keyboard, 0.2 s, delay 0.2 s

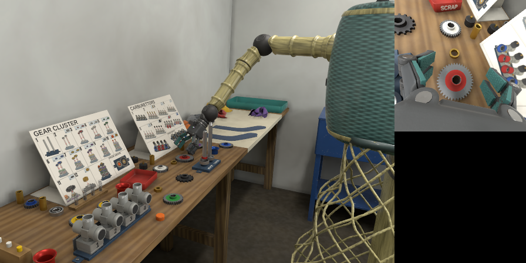R -61 540 1542, -58 72 -38, -55 0 83, 104. Base. Camera 601, 1 28 96, 100 -2 0

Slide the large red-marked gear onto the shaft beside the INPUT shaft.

> a1 f2
